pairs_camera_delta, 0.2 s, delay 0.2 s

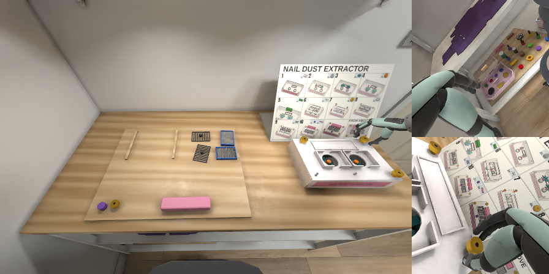R 584 6 567, 0 66 75, -49 -65 57, 33, tips 12 17 105, 20 63 106, 6 63 105. L -331 635 564, 0 66 75, 0 75 -66, 81, tips 13 10 103, 18 -89 104, 3 -89 105. Base. Head 0 38. Camera 1312, 0 -66 -75

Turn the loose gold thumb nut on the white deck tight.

R: position x=+0 y=+0 z=+0 grip=-16 thumb thumb_x=+0 thumb_y=+9 thumb_z=+0 index index_x=+0 index_y=-11 index_z=+0 middle middle_x=+0 middle_y=-7 middle_z=+0 | L: position x=+0 y=+0 z=+0 | base forward=+0 left=+0 turn_left=+0.0
